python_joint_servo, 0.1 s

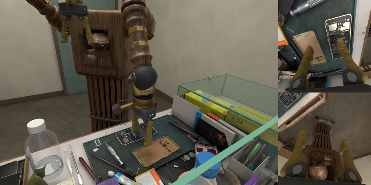R joints 123 7 85 96 122 86 -94, 362 45 324, 0 0 -100, 0 -100 0, 100. L joints 119 1 -17 91 29 -32 -78, 491 338 46, -1 0 -100, -70 -72 1, 70. Torso joints 360. Camera 896 417 397, -88 -20 -42, -24 97 4
right.servo_j([2.146, 0.125, 1.478, 1.669, 2.121, 1.508, -1.644])
right.gripper.move(0.100)
left.servo_j([2.080, 0.009, -0.300, 1.590, 0.507, -0.556, -1.369])
left.gripper.move(0.070)
torso.move(0.360)

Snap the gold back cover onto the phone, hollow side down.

left.servo_j([2.014, 0.078, -0.362, 1.423, 0.494, -0.662, -1.377])
left.gripper.move(0.080)
